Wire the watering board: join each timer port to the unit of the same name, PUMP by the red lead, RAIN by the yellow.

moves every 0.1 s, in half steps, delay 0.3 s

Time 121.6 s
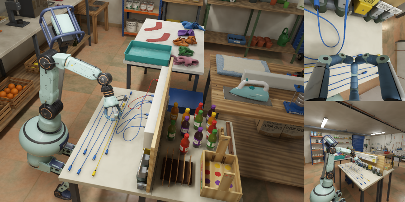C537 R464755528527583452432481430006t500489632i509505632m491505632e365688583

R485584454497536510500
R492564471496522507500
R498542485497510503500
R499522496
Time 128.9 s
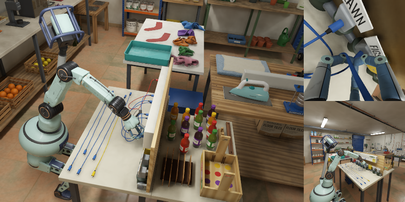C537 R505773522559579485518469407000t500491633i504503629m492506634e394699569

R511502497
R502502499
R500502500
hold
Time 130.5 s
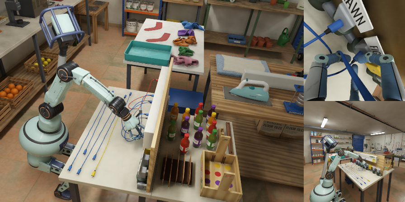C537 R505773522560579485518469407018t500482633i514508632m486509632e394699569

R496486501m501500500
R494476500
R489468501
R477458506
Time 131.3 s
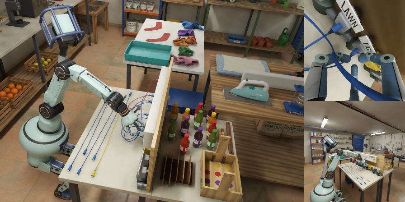C537 R501764523560579485518469407020t500482633i516509633m485509632e390697571

R427422541499496502500
R439458574499486502500
R453500603501476502500
R465522617501468504500
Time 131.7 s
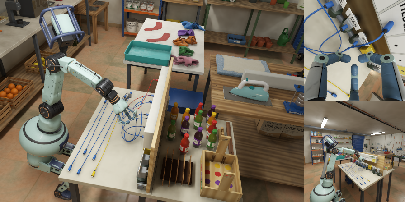C537 R486746528560578485518468407020t500482633i516509633m485509632e376691579

R473528619501464504500
R479532621501462504500
R483534622501460504500
R489534622501458502500
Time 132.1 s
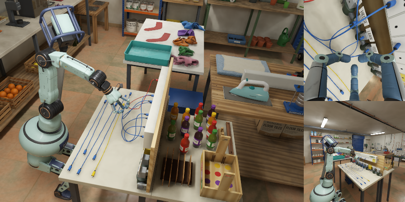C537 R476746551561579496536468412020t500482633i516509633m485509632e361688587

R493536623501456502500
R495536622501454502500
R500536621501454502500
R503536622502454501500
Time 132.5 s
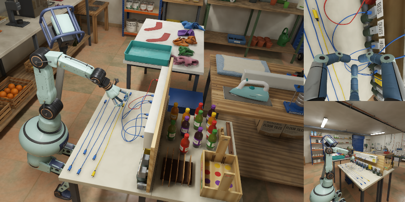C537 R473752574558580511557468424020t500482633i516509633m485509632e353688585

R505538623502456501500
R510538622502458501500
R512540622502458501500
R516544622502460501500
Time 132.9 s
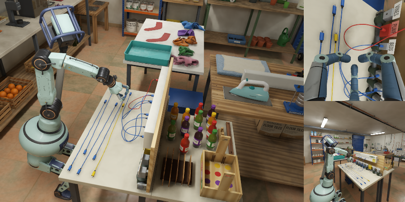C537 R472760604549581531582469451020t500482633i516509633m485509632e357688579

R520546616502464501500
R521552604499470502500
R520556587499476502500
R515550556501484502500
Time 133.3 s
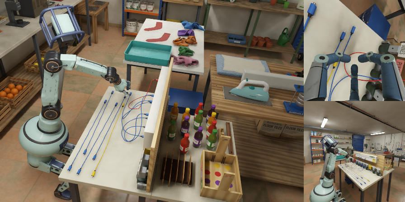C537 R474768627539582543592470474020t500482633i516509633m485509632e371689579

R509540528501492502500
R503520509
hold
hold
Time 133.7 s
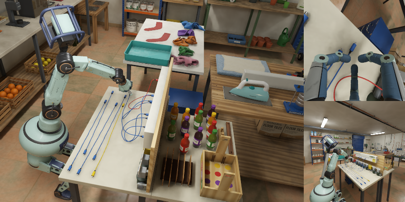C537 R478779646529583548595471491020t500482633i516509633m485509632e386694584

hold
R507512512
R512526522
R514536523
R509538517
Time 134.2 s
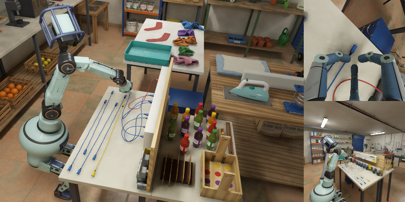C537 R478782647529583549596472492020t500482633i516509633m485509632e388695585

R503534509
R501526502
R500514500
R500506500
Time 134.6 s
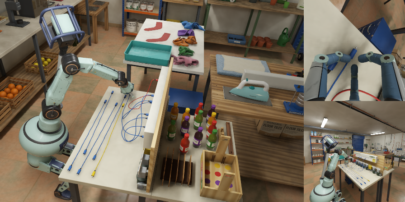C537 R481787651528583549596472492020t500482633i516509633m485509632e393697588

R500504500
Rt500504501i496497500m504497501
hold
Rt500504500i495497500m504497500
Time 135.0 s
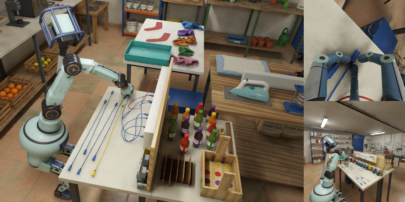C537 R481791652529583549596472492020t500482632i516509633m485509632e395698589

Rt500499500i499500500m505497500
Rm505497499
Rt500503498i495497497m504498497
Rt500505497i494496496m503498496
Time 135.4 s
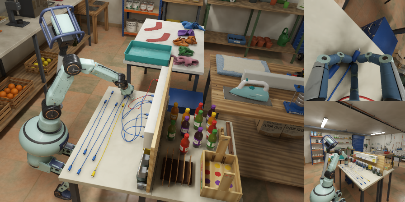C537 R481791651529582549596472492014t500485633i514508633m489507633e395698589

Rt500505498m502498497
Ri497496498
Ri498497500
R500498500
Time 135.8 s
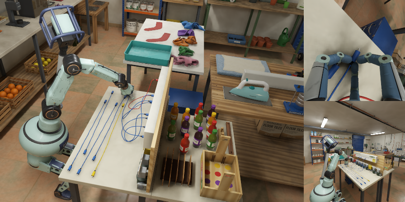C537 R481792652529582549596472492010t500485632i512508631m491506632e395698589

R500488500i499499501m501496497
R502476501m502495497
R502466501t500505497i498499500m504494497
R500460500i495498497m506497497
R500454500t500504498m507497496
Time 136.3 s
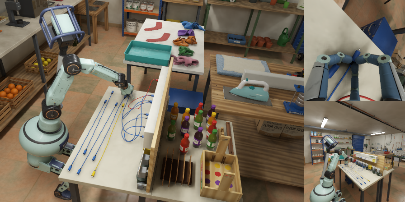C537 R481791651529582549596472492009t500486633i510506631m491507632e394698588

R500464500t500505497i494497496m507496495
R500484500t500506497m507495494
Ri496497498m508494494
Rt500506496i495497497m509494493
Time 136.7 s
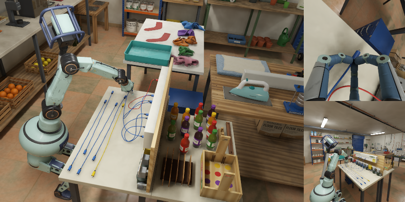C537 R481782651529582549596472492004t500488632i507504630m492505632e391696587

Rt500507496i494497497m510493493
R495492488500502500500t500508495i494497496m511492491
R485476466500506500500i493497496
R477462437500512500500t500509494i492496494m512491489
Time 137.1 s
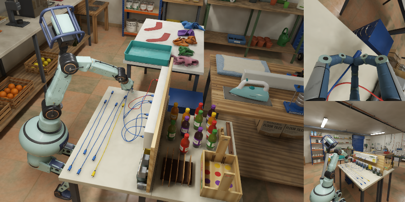C537 R481780651529583549596472492002t500489632i506503629m492506632e390696587

R470460412500518500500
R467462394500524500500t500510493i491496493m514490488
R468466390500528500500t500511493i490495493
R473468388500530500500m515490486
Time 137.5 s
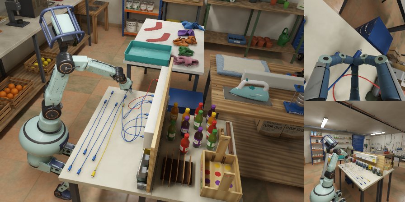C537 R478775644531582547595471487001t500489632i505502629m492506633e384693583

R478468383500534500500t500512492i489494492m516489486
R481468382500536500500t500513491i488494491m517489485
R485470383500536500500i487493490m518488484
R489470384498538499500t500514490i487493489m518488483
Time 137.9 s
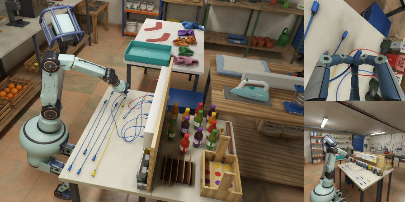C537 R472768620541582541590471468001t500490632i505502629m493506633e366689578

R490470385496540499500t500514489i486492488m519487482
R495470382497540497500t500515488i485492487m520487480
R500470381499538498500
R504470380498538499500t500516488i484491486m521486479
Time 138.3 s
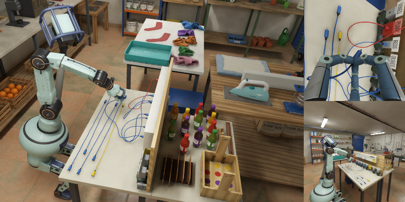C537 R468761598550581532580471448001t500490633i505502630m493506634e353688582

R506470381498540499500
R512472383499538498500t500517486i483491484m522485477
R517472380499536498500
R521472381499532498500
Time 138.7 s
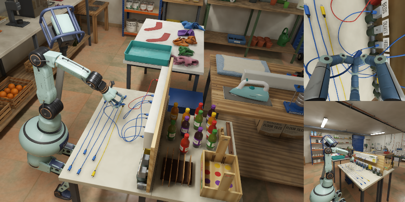C537 R468754568558580513559470425001t500490633i505502630m493506634e351688588

R525472382497530495500
R530472384497528495500
R536472386499524496500
R544474386498520493500
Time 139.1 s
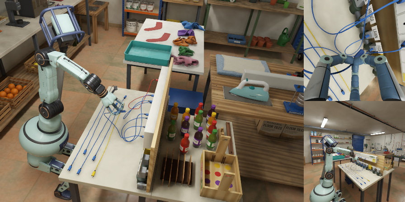C537 R471747543561579498537469412000t500491633i505502630m494506634e360688589

R551476390498518491500
R558478403497512491500
R565482421496506493500
R564488446498504493500
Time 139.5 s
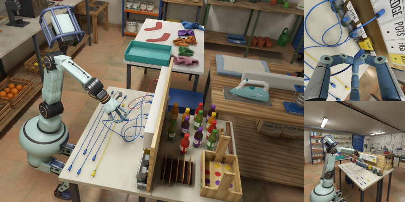C537 R477742521562577488522468408000t500491633i505502630m494506634e373690581

R554496472
R536500490
R517500499t500516488i484491486m520486480
Rt500512491i488494491m516488485
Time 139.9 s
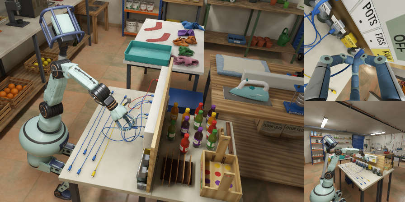C537 R490737501565574482513466407000t500491633i505502630m494506634e386695568

hold
Rt500513490i487493490m517488484
hold
hold
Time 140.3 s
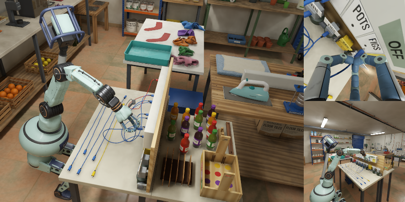C537 R497737499566573482512466407000t500491633i505502630m494506634e390697566

hold
hold
hold
R504498499501500504500
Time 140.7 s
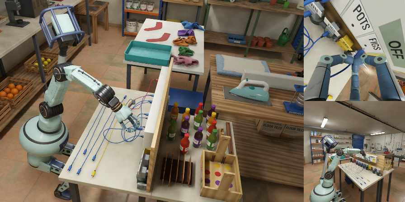C537 R497737499566573482512466407000t500491633i505502630m494506634e390697566

R506498500501502511500
R509498498502502513500
R509498498502502513500
R509498498502504513500
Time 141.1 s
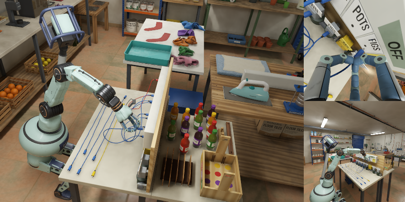C537 R497736499564574482513466407000t500491633i505502630m494506634e390698565

R509498498502504513500
R511500499502502509500
R515500498501500504500
R517500499
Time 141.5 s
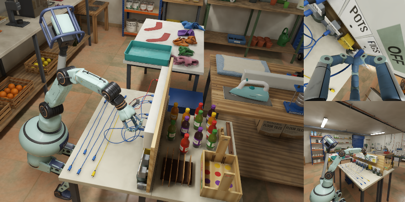C537 R499736498556581482514469406000t500491633i505502630m494506634e395701561

R520502497t500514490i486493489m518488483
R522500496t500515488i485492486m520487480
R526502495t500517486i483491484m522486477
R529504494t500518485i483491483m523485476
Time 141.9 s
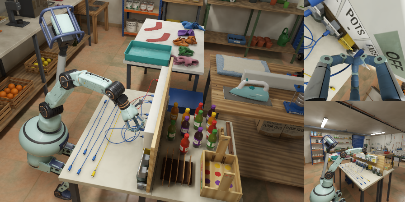C537 R501736498553583482514470406000t500490633i505502630m493506634e400705558

R529506494
Ri483491484
R526504497t500519486
hold
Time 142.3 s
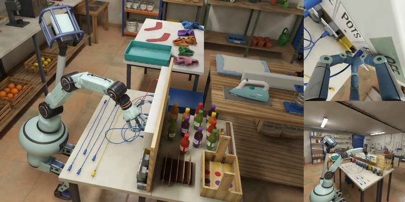C537 R503736497552583482515471406000t500489633i504501630m492505634e403707556

R524504497
R513504500
R502504501
R500504500
hold
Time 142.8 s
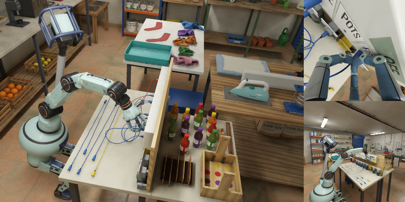C537 R503736497552583482515471406000t500489633i503501630m492504634e403708556

hold
hold
hold
Rm523486476
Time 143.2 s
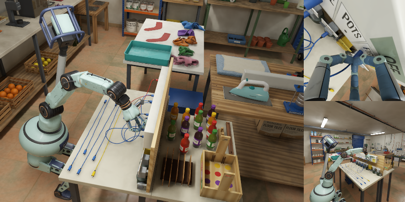C537 R503736498553583482514470406000t500490634i504502630m492505635e401706557

Rt500513490i489495490m517489483
Rt500501496i502502498m503497493
Rt500493499i511507502m493503497
Rt500492500i511507503m492503499
Rt500493501i511507504m492503500
Ri510506504m496502501
Ri509505503
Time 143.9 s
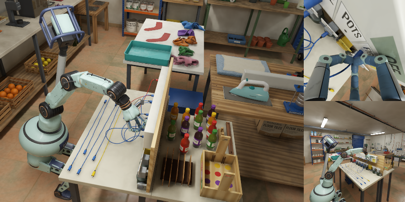C537 R503736498553583482514470406001t500489632i505502629m492506633e401706557

Ri509505503
R502494501i509505502
R502486501
R498476501
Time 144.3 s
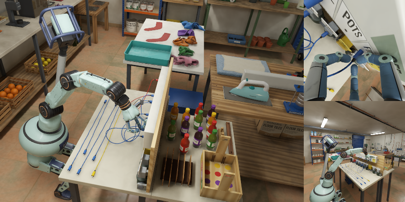C537 R503736498554582482514470406017t500482633i512507632m485509632e401706558

R491472502
R469480505503508503500
R443492508505518504500i501500501
R419504512508532502500i496498499
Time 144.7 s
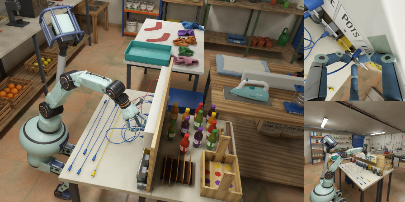C537 R502733498554582482514470406021t500482633i517510633m485509632e401705557

R406516514510546503500i495497499
R404528513510554503500
R409534511508556502500
R414540510508556502500
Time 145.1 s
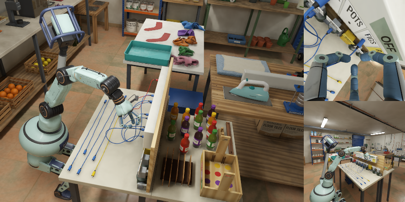C537 R493731499551583479505473404024t500482633i521512634m485509632e392699564

R418544509506556500500
R421550508502558499500
R421556508500558500500
R423566506499558502500
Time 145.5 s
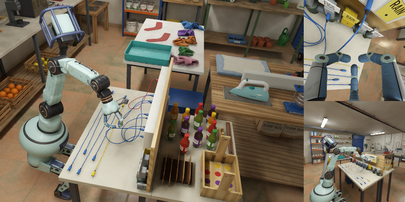C537 R470738501538586465462480410021t500482633i516509633m485509632e379692576

R428574504498558501500
R440588499496556505500
R454600495495552509500
R476600489495544509500
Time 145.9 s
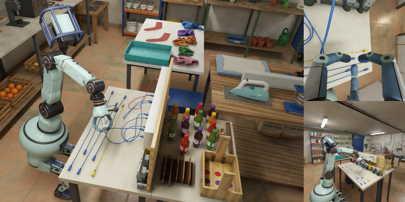C537 R454749503523586454431482430020t500482633i516509633m485509632e370689583

R493588488495532509500
R499566489496520507500
R502540494497510503500
R501520498
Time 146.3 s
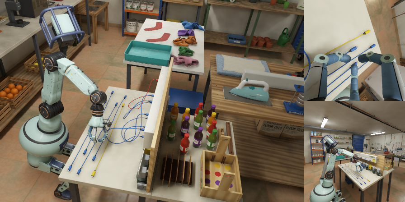C537 R441772501498584446409476466020t500482633i516509633m485509632e375690580

hold
hold
hold
hold
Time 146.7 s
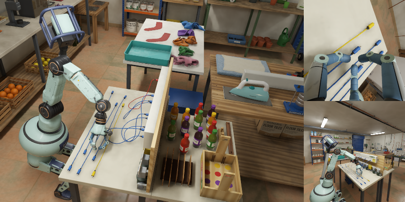C537 R441782500489583445407472476020t500482633i516509633m485509632e382693575

R496510486
R491524472
R493534469
R495538475500502500500
R498536487
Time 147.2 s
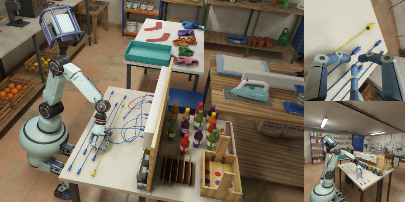C537 R441782499490583445407472476020t500482633i516509633m485509632e382693575

R499528498
R499514502
hold
Rt500504500i496497500m504498500
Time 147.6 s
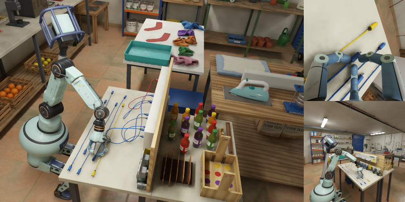C537 R440790493489583445407472477020t500482633i516509633m485509632e387695572

hold
Ri495497500m504498500
Rt500504501i499500500m504497500
Rt500504501m504497500
